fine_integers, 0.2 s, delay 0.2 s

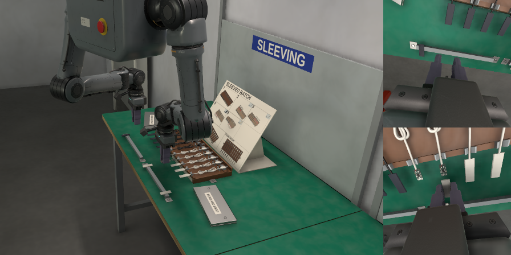R 226 32 40, 0 0 -100, -35 -94 0, 15. L 272 287 116, 0 0 -100, -34 -94 0, 23. Base. Camera -681 -1003 809, 65 64 -41, 71 -70 4
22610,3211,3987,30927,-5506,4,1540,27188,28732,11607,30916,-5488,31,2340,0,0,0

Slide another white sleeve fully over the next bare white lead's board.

23356,2924,3985,30934,-5489,-21,23,27198,28727,11612,30916,-5490,33,2340,-6,1,1
